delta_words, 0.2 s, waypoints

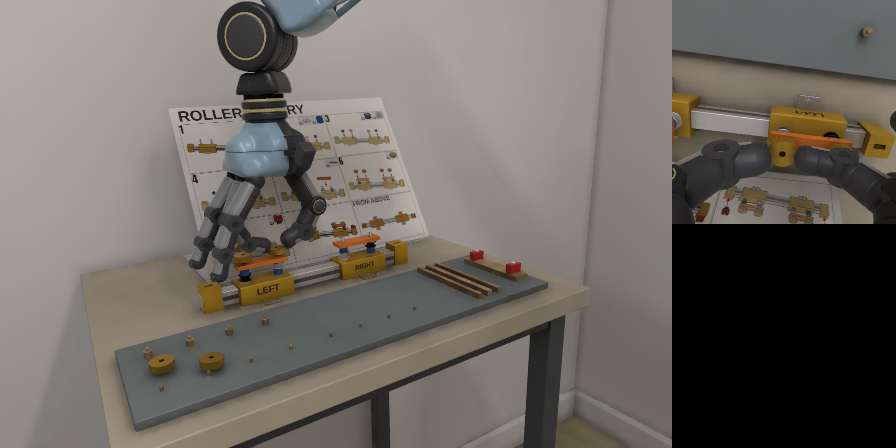R -95 203 657, 0 100 0, -82 0 -57, 17, tips 0 -22 158, 30 97 175, 0 18 160, -30 103 173. Camera 272, -1 26 97, 100 5 0

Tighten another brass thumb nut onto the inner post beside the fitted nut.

R right 0 cw 22 close 15t500505497i500498501m500493497r500498501
